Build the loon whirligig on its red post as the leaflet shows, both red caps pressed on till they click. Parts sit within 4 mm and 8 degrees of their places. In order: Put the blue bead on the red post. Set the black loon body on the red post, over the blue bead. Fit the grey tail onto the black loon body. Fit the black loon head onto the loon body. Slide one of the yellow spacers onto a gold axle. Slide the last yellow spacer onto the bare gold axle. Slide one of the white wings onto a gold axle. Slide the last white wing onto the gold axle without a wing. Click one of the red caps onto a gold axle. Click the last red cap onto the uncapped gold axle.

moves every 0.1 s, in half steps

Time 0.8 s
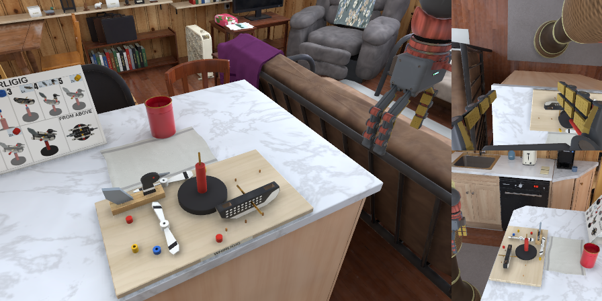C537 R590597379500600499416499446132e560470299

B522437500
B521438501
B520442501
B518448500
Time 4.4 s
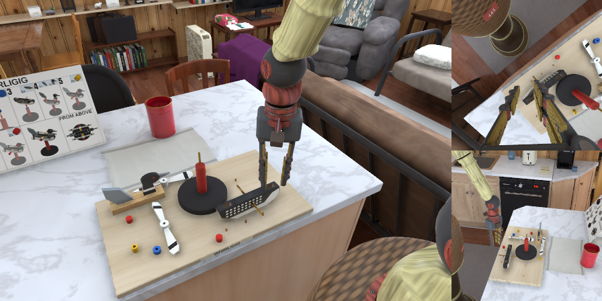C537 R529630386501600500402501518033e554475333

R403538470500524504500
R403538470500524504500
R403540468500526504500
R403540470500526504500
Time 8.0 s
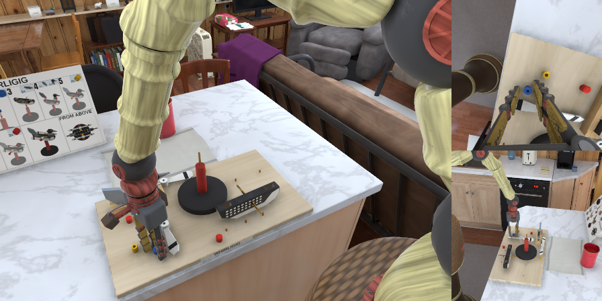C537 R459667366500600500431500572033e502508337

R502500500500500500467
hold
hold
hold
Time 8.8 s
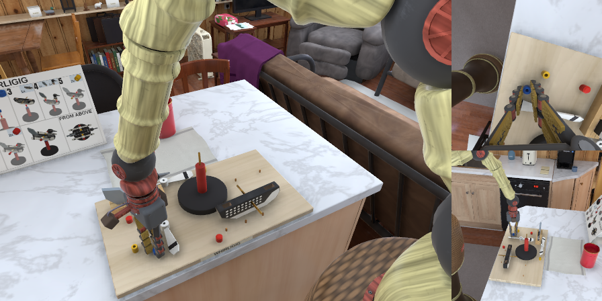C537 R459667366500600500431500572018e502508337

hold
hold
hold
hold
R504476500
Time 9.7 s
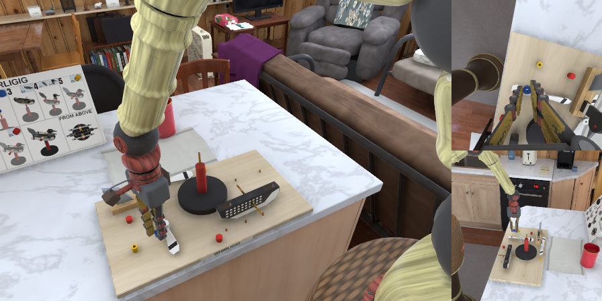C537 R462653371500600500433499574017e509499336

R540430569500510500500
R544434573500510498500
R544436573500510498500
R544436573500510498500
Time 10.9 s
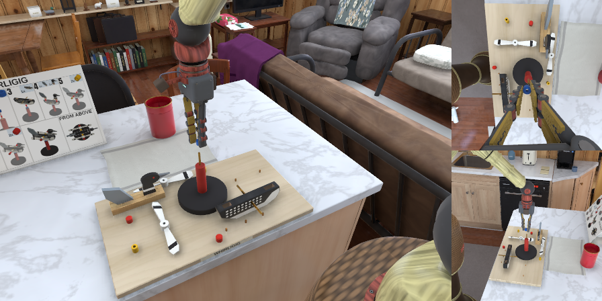C537 R487618414500600499451501587017e534484346

R508518512
R504522498
R502514496
R504508498
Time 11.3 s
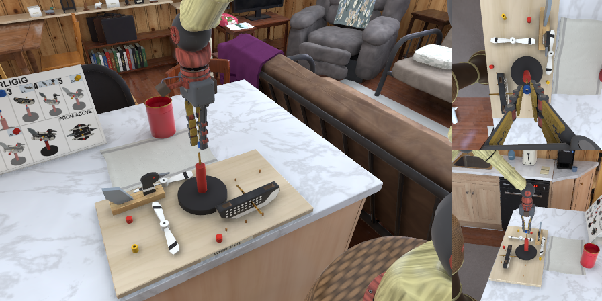C537 R487621414501600500451500587017e533486347

R504504500
hold
hold
hold
R502502498
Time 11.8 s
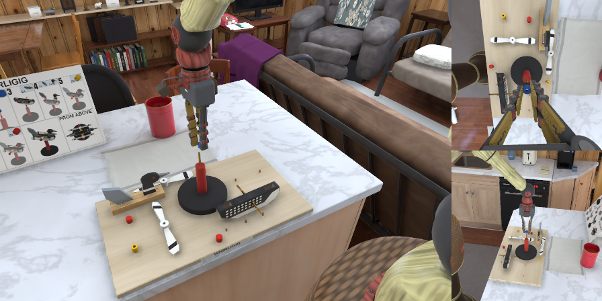C537 R487621415501600500451500587017e533486347

R500506498
R500508496
R498510496
R498510496
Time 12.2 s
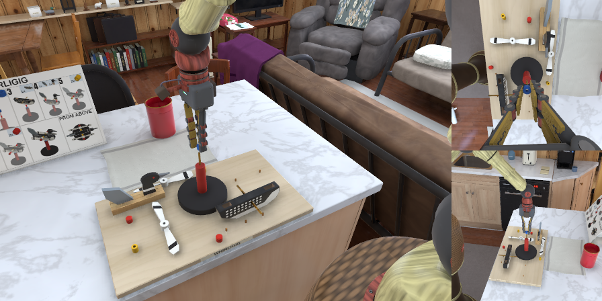C537 R486623414501600500451500587017e532487348

R498512496
R498512496
R498512496
R500510498
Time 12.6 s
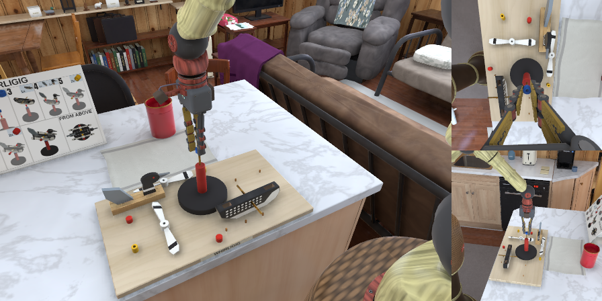C537 R485625414501600500451500587017e531488348

R502512498
R502512498
R502514498
R502512500
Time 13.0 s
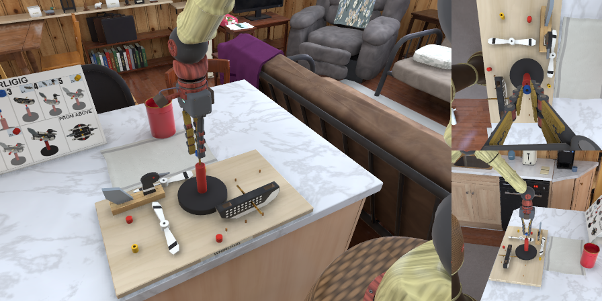C537 R485627414501600500451500587017e530489349

R504512500
R504512500
R502512498
R502512498
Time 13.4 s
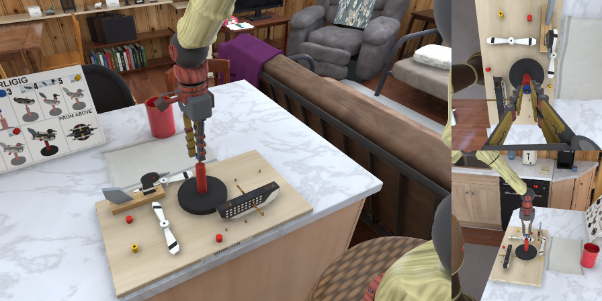C537 R485630414501600500451500587017e530490350

R502512500
R504512500
R504512500
R502512498
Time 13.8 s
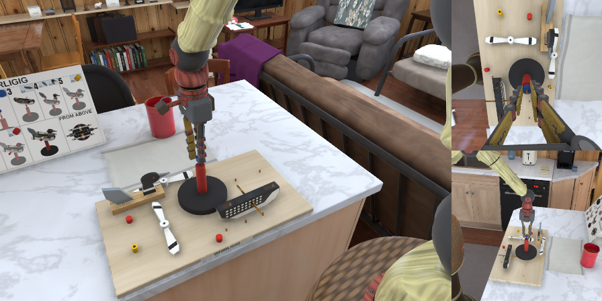C537 R485632414501600500451500587017e529491351

R502514498
R502514498
R502512500
R502512500
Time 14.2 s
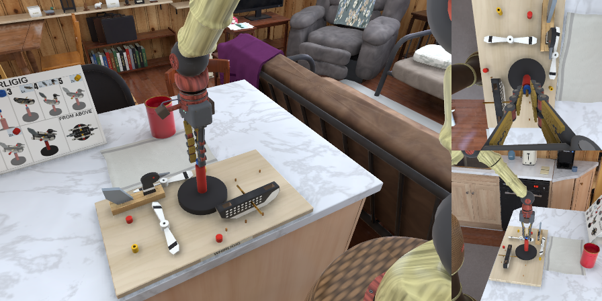C537 R485634414501600500451500587017e528493352

R502512500
R502512498
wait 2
R502500498
hold
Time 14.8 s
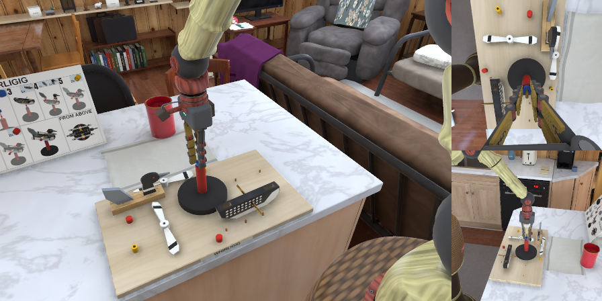C537 R485636414501600500451500587017e528493353

hold
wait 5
R502500498500500500518
hold
hold
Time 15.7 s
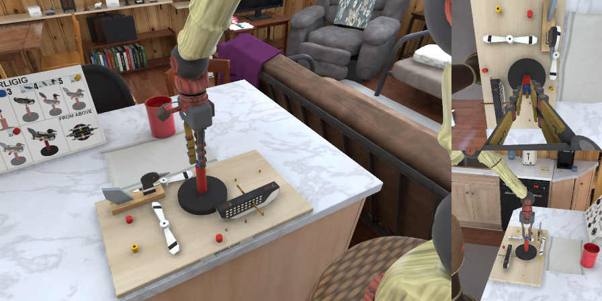C537 R485636413501600500451500587017e528493352

hold
R504502500
hold
R504496500
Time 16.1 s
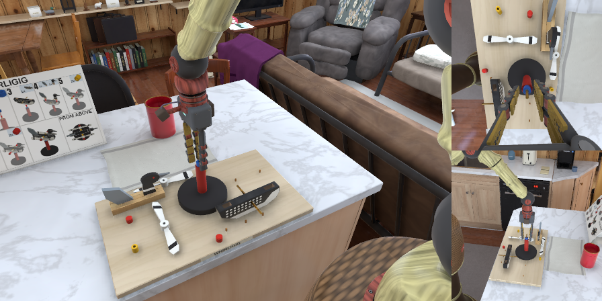C537 R485636413501600500451500587035e528493352

R504472498
R506446498500500500511
R518426500
R536430499
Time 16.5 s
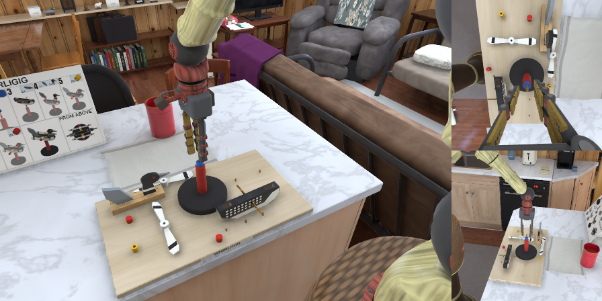C537 R486626413501600500451500587035e531488349

R564468496
R588518488
R597556480498500500500
R591568476
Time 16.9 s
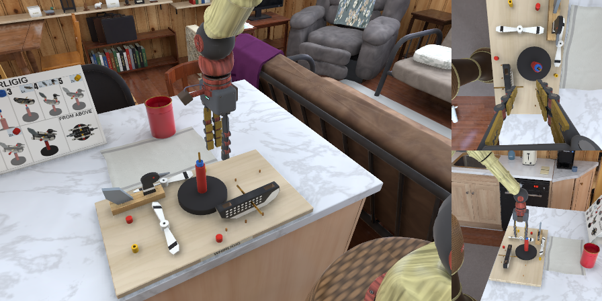C537 R501626411500600500451500587046e539484347

R585572472
R581570472500502500500
R573560476
R563550480
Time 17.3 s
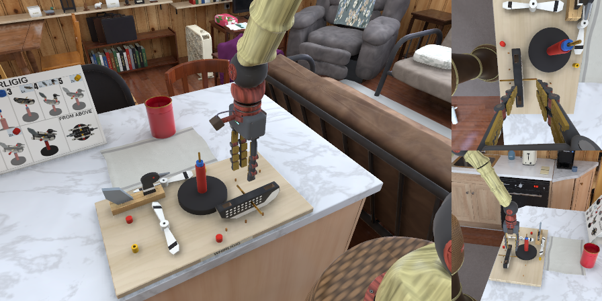C537 R517640406500600500452500588046e544487350

R544538485
R528526491
R518516494
R512508496
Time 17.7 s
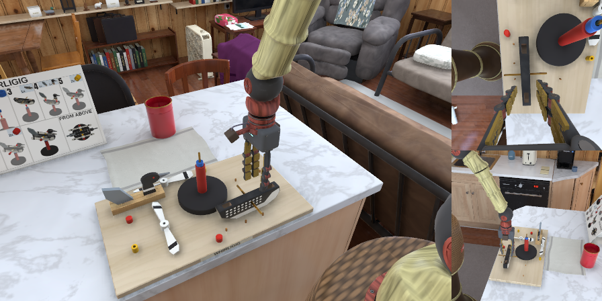C537 R524646404500600500452500588046e546489352

R506504496
hold
hold
R500504498
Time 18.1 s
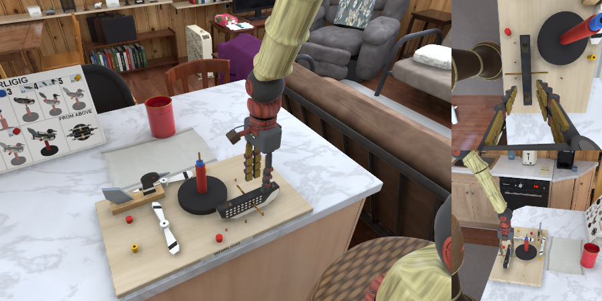C537 R525646403500600500452500588046e546489352

R502522498
R502542496
R502556496
R502558498
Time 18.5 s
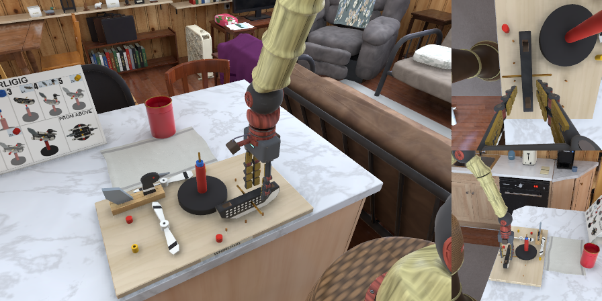C537 R525655403500600500452501588046e544494356

R502550498
R502536498
R502520496
hold
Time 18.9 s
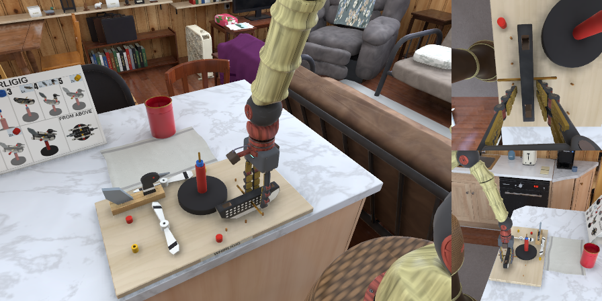C537 R525661403500600500452500588046e543499360

R502502498
R502502498500500500460
R502502498500500500460
R500502500500500500460
hold
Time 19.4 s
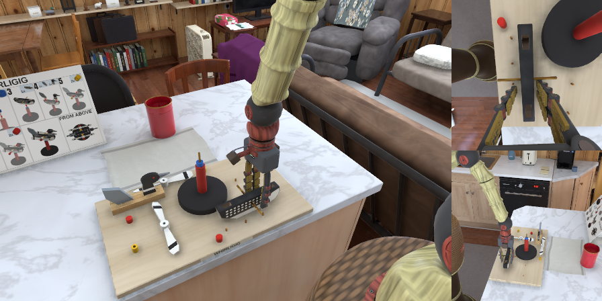C537 R525661403500600500452500588046e543499360

R502500498
R502500498500500500460
R502500498500500500465
hold
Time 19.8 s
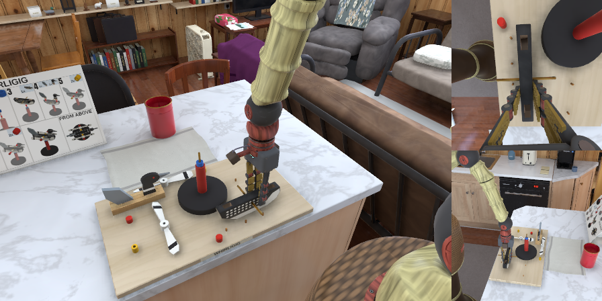C537 R525661403500600500452500588026e543499360

hold
hold
hold
hold
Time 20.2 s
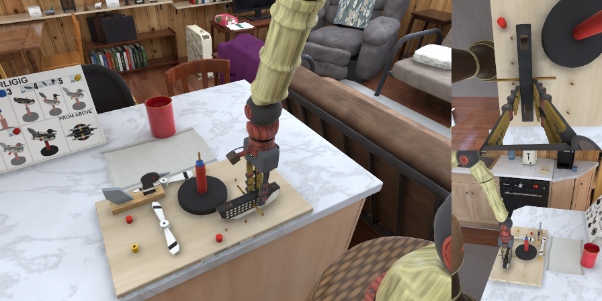C537 R525661403500600500452500588025e543499360

R502476498
R500450498500498500500
R494424500500492502500
R488416500500482500500
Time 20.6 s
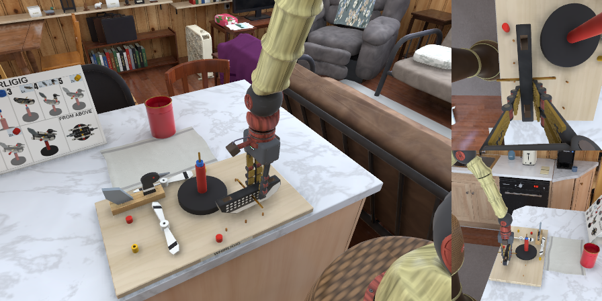C537 R525653403500600500450500587025e545493355

R478420503500472500500
R472434505498464500500
R464448507498462500500
R462454509500462500500
